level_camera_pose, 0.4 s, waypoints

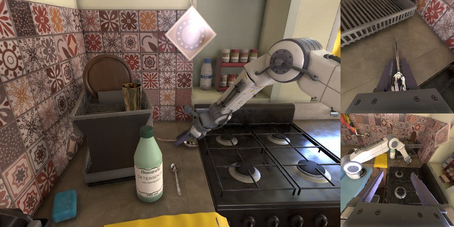R 638 13 491, -89 46 5, 5 -3 100, 80. L 33 454 737, -58 71 40, 37 -21 91, 25. Camera 473, 0 41 91, 100 0 0
R660503373411546505505497600080 L508613434442571540537479591025

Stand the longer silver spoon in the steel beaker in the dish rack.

L502614437450582527538493592026
